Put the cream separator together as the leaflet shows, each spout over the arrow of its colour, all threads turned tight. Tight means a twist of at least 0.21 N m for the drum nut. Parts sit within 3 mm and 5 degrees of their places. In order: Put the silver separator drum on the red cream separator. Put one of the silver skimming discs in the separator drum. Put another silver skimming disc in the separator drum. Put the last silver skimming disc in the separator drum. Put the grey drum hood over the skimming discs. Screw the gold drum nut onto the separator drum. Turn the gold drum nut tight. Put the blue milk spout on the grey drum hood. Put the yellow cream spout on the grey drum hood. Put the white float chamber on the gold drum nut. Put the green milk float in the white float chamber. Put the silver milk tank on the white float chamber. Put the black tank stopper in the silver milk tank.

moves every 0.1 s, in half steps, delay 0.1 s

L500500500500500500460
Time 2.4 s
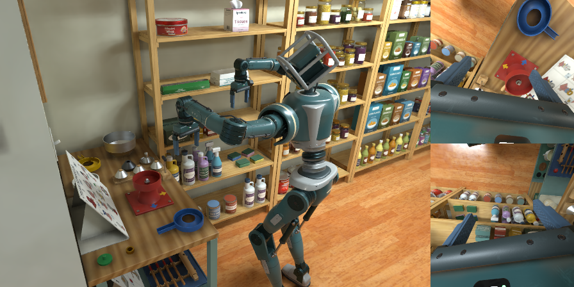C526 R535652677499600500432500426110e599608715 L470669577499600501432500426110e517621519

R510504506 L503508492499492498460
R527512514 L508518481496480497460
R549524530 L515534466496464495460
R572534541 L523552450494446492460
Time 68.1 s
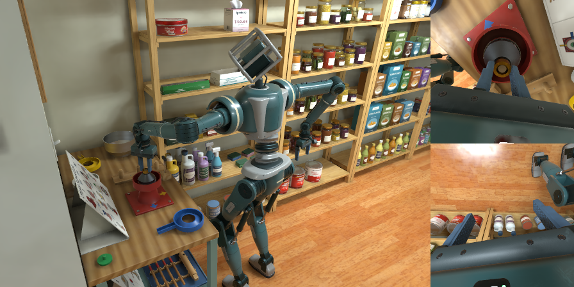C526 R640752710499600500428500431110e668629691 L420700582499600501408499539031e474627533

L500504500499614498500e498504501
L500504500499614498500
L500504500499614498500
L500504500499614498500e501506497
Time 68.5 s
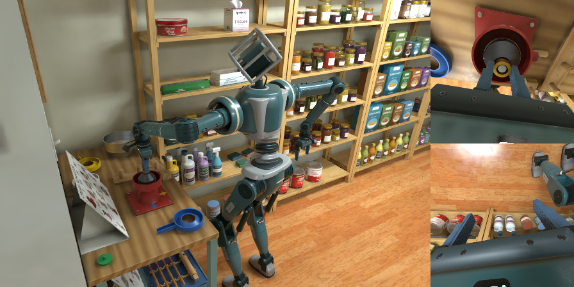C526 R640752710500600500428500431110e668629691 L420700582499600501466499594031e474627533

L500504500499616498500
L500504500499608498500
L500504500500568500500
hold
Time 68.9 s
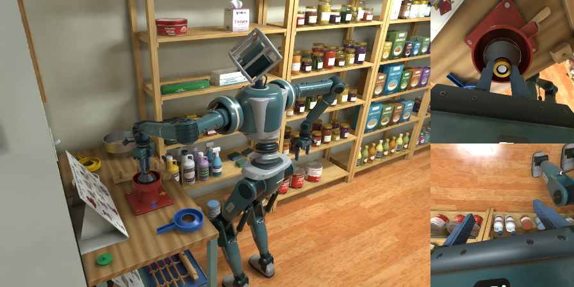C526 R640752710499600500428500431110e668629691 L420700582499600501551500586031e474628533

hold
hold
L500504500498500501510
hold
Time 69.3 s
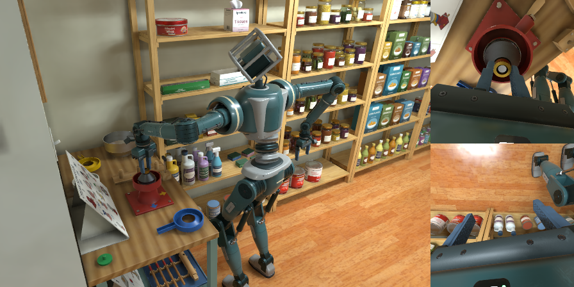C526 R640752710499600500428500431110e668629691 L420700582499600501555500584031e474628533

hold
hold
L502498499500478500500
L500500500500436500500
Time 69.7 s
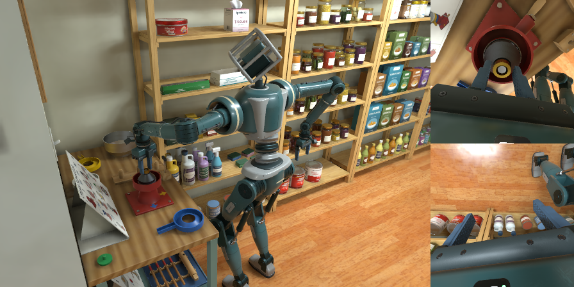C526 R640752710500600500428500431110e668629691 L420700582499600500553500585041e474628533

L500500500500406500500e498500501
L500500500501396502500
L500498500501394502500
L500500500500394500500e498502501
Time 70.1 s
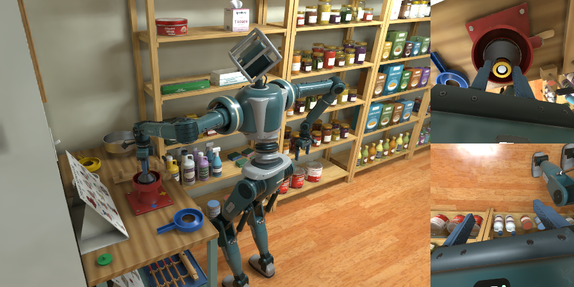C526 R640752710500600500428500431110e668629691 L420700582499600500479500598041e474627533

L498500501500394500500
L500500500501394502500
L500500500501394502500
L500500500501396502500e502502499
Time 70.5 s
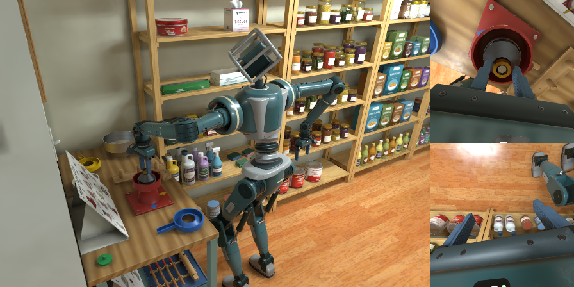C526 R640752710500600500428500431110e668629691 L420700582499600501422499562041e474627533

L500500500500396500500
L500500500500394500500
L500500500500394500500
L500500500500394500500
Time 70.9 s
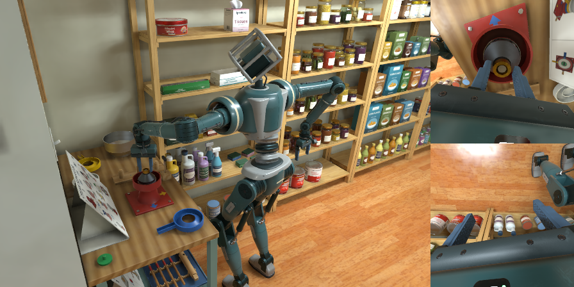C526 R640752710500600500428500431110e668629691 L420700582499600501401499490041e474627533

L500500500501394502500e500502500
L500500500501394502500
L500500500501394502500
L500500500500394500500
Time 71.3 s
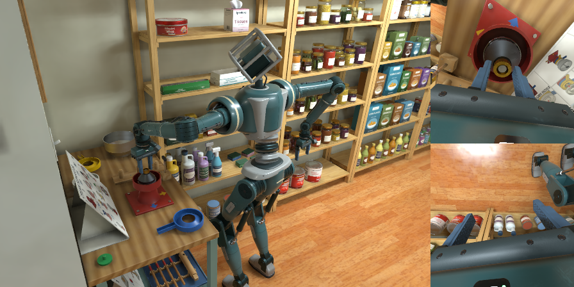C526 R640752710500600500428500431110e668629691 L420700582499600501437499423041e474626533

L500500500500396500500
L500500500501394502500e500502500
L500500500501394502500
L500498500501394502500
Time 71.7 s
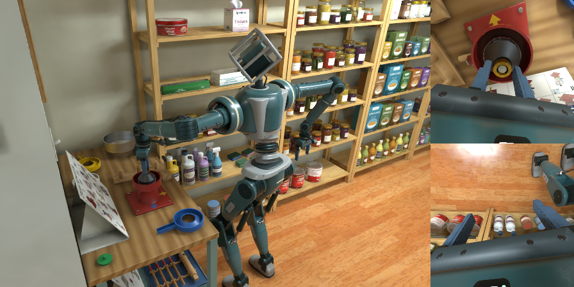C526 R640752710500600500428500431110e668629691 L420700582498600500509500400041e474626534

L500500500500394500500
L500500500500394500500
L500500500501394502500e500502500
L500500500501394502500
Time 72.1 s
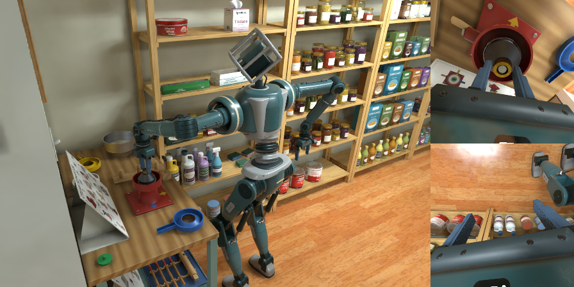C526 R640752710500600500428500431110e668629691 L420700582499600500577500436041e474625534

L500500500501396502500
L500500500500396500500
L500500500500394500500
L500500500501394502500e500502500
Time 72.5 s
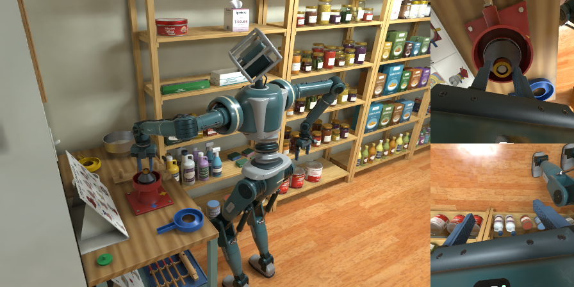C526 R640752710500600500428500431110e668629691 L420700582500600500598501518041e473624534

L502500499501418502500
L502500499500460500500
hold
hold
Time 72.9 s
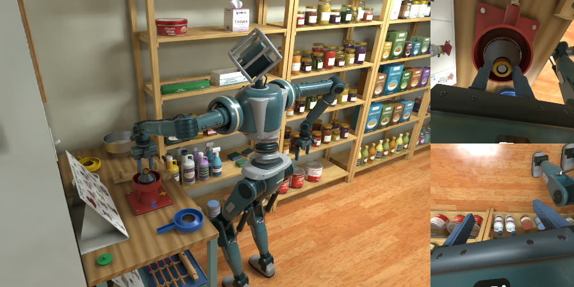C526 R640752710500600500428500431110e668629691 L420700582500600500585500553041e474624534

L498500501500500500478
hold
L500500500
hold
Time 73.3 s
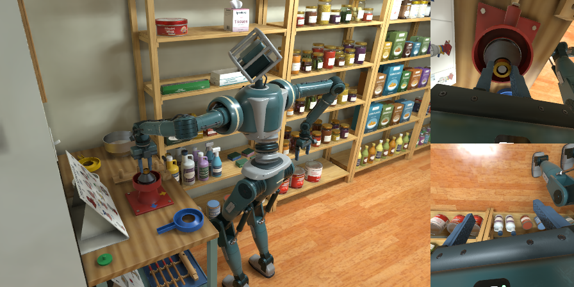C526 R640752710500600500428500431110e668629691 L420700582500600500585500553031e473624534

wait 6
L502500499
hold
hold
L502500499500544500500
L502500499500586500500
L502500499499604498500
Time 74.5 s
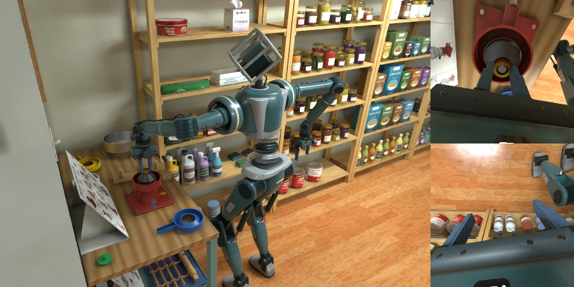C526 R640752710500600500428500431110e668629691 L420700582499600500591501542030e474624534

L500500500499606498500e499510498
L500500500499606498500
L501500497499606498500
L501500497499606498500
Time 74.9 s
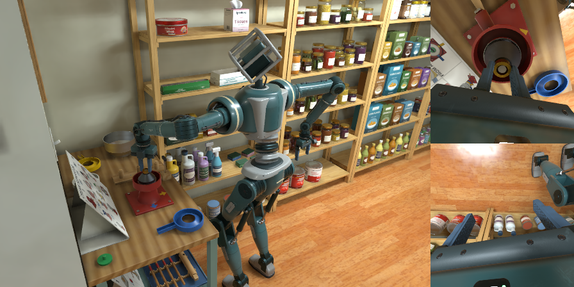C526 R640752710500600500428500431110e668629691 L420700582499600500591501458030e474625534

L502500499499606498500
L500500500497606499500e501506497
L500500500497606499500
L499500498499606498500
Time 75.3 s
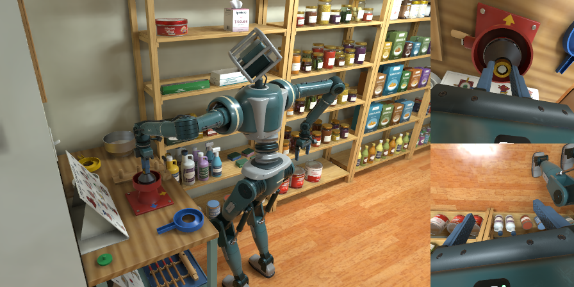C526 R640752710500600500428500431110e668629691 L420700582498600501543501410030e474625533

L499500498499606498500
L502500499497606499500e498504501
L500500500497604499500
L500500500497606499500
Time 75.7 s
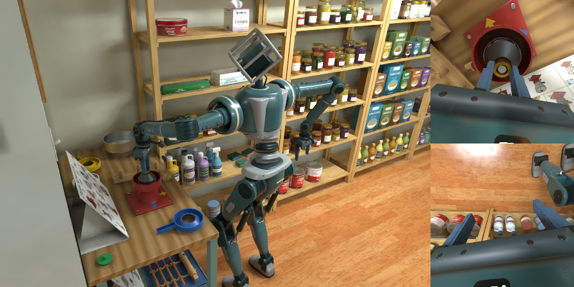C526 R640752710500600500428500431110e668629691 L420700582499600501468501405030e474626533

L500500500500606500500e498504501
L500500500500606500500
L500500500500606500500
L500500500498608501500e498506501
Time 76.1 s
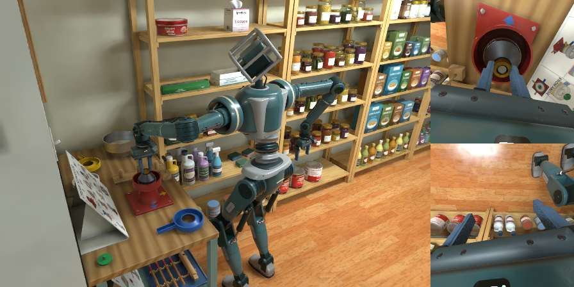C526 R640752710500600500428500431110e668629691 L420700582499600501411500455030e474626533

L500500500498606501500
L500500500500606500500
L500500500499606498500
L500500500499606498500e501506497
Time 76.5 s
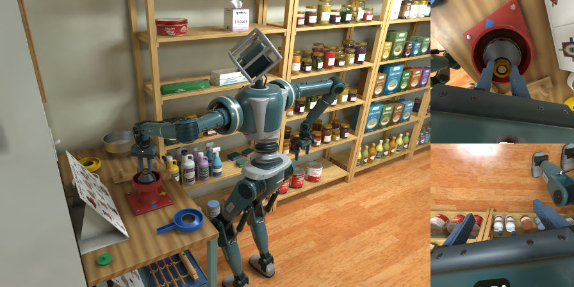C526 R640752710500600500428500431110e668629691 L420700582499600501405499531030e474627533

L502500499499606498500
L502500499499606498500
L502500499499606498500
L502500499499606498500
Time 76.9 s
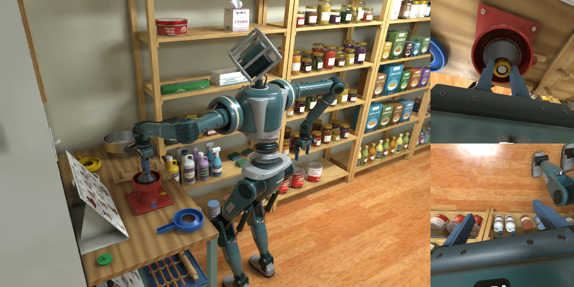C526 R640752710500600500428500431110e668629691 L420700582499600501455499589030e474627533

L502500499499606498500e498504501
L502500499499606498500
L502500499497598499500
L502500499497562499500
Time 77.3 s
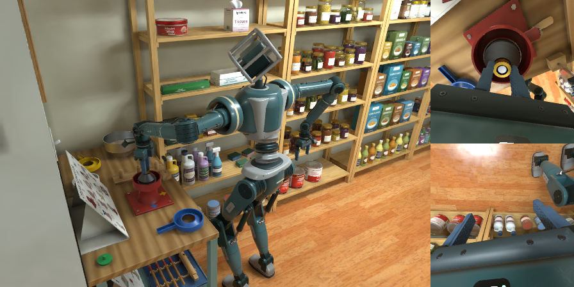C526 R640752710500600500428500431110e668629691 L420700582499600501531499595030e474628533

L502500499500524500500
L502500499500504500500
hold
L502500499500500500511
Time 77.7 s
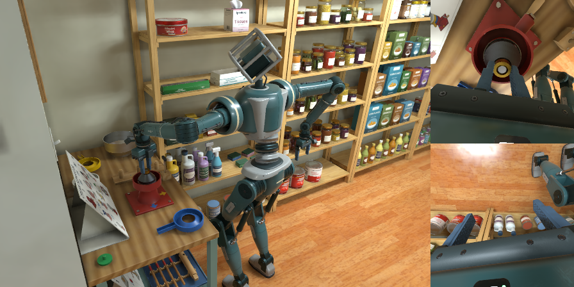C526 R640752710500600500428500431110e668629691 L420700582499600501556500583030e474627533

hold
hold
L498500501
L498500501500492500500
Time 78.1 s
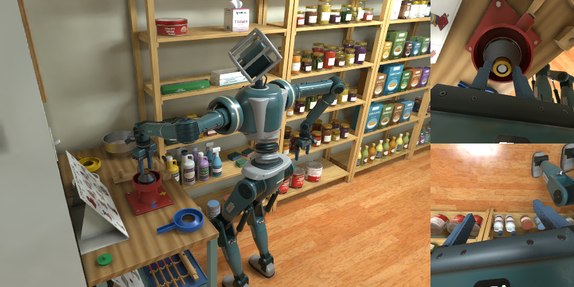C526 R640752710500600500428500431110e668629691 L421700582499600501556500583041e475627533

L500500500500456500500e498504501
L500500500500416500500
L500500500500398500500
L500500500500394500500e498502501
